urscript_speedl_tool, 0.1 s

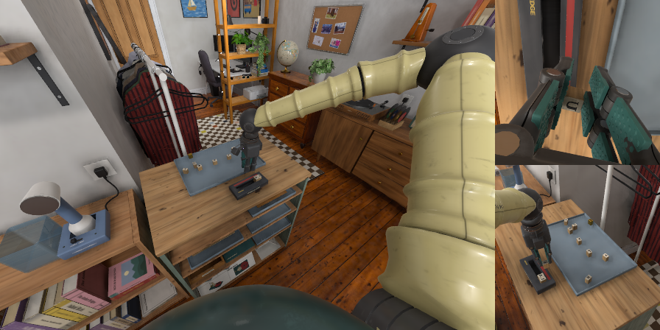R 3 510 579, -5 99 9, -37 -11 92, 21. Camera 613, 0 66 75, 100 0 0

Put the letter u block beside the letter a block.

speedl(in_tool([0.017, -0.070, 0.050, -0.03, 0.03, -0.47]), a=5)
rq_move(255)
